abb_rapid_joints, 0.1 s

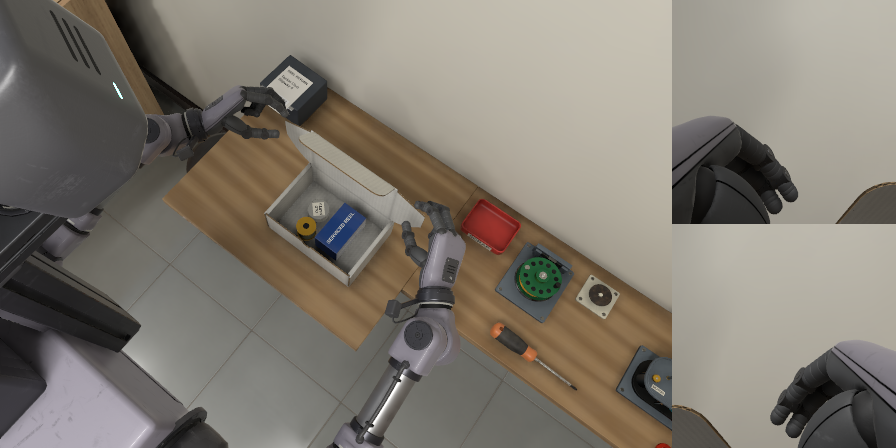R joints -3 13 110 83 -32 -24, 539 -152 243, 46 79 -41, 75 -10 65, 29, tips 14 25 124, 22 69 125, 5 69 125, -11 41 63, -27 38 58. L joints -3 17 109 88 -31 -25, 537 169 244, 46 -79 -41, -76 -10 -65, 29, tips 14 -25 125, 22 -69 125, 5 -69 126, -11 -40 64, -27 -38 57. Torso joints 556. Base. Camera 163 -250 1132, 29 21 -93, 61 -79 1
T_ROB_R: MoveAbsJ [-2.6,13.1,109.7,83.3,-32.2,-24.2], vmax, fine, tool0;
T_ROB_R: g_MoveTo 29.3;
T_ROB_R: Set_thumb [14.4,24.8,124.0];
T_ROB_R: Set_index [22.5,69.4,125.1];
T_ROB_R: Set_middle [5.0,68.7,125.3];
T_ROB_R: Set_ring [-11.4,40.9,62.7];
T_ROB_R: Set_little [-27.1,37.7,57.6];
T_ROB_L: MoveAbsJ [-2.9,16.8,109.3,87.8,-30.9,-25.1], vmax, fine, tool0;
T_ROB_L: g_MoveTo 29.1;
T_ROB_L: Set_thumb [14.1,-24.6,124.8];
T_ROB_L: Set_index [22.4,-68.7,125.5];
T_ROB_L: Set_middle [5.0,-68.6,125.6];
T_ROB_L: Set_ring [-11.4,-40.1,63.7];
T_ROB_L: Set_little [-27.2,-37.9,57.5];
Set_torso [556.4];
Set_base [0.0,0.0,0.0];

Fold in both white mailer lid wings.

T_ROB_R: MoveAbsJ [-1.2,13.8,108.2,72.9,-32.6,-7.5], vmax, fine, tool0;
T_ROB_R: g_MoveTo 29.8;
T_ROB_R: Set_thumb [14.1,24.7,124.0];
T_ROB_R: Set_index [22.1,69.6,124.8];
T_ROB_R: Set_middle [5.0,69.2,125.3];
T_ROB_R: Set_ring [-11.5,40.4,65.7];
T_ROB_R: Set_little [-27.1,37.7,58.8];
T_ROB_L: MoveAbsJ [-1.6,17.0,108.0,75.6,-31.3,-7.5], vmax, fine, tool0;
T_ROB_L: g_MoveTo 30.1;
T_ROB_L: Set_thumb [14.2,-23.9,125.0];
T_ROB_L: Set_index [22.3,-69.3,125.6];
T_ROB_L: Set_middle [5.0,-69.1,125.6];
T_ROB_L: Set_ring [-11.6,-40.2,64.9];
T_ROB_L: Set_little [-27.4,-37.6,58.8];
Set_base [-0.2,-0.1,0.0];
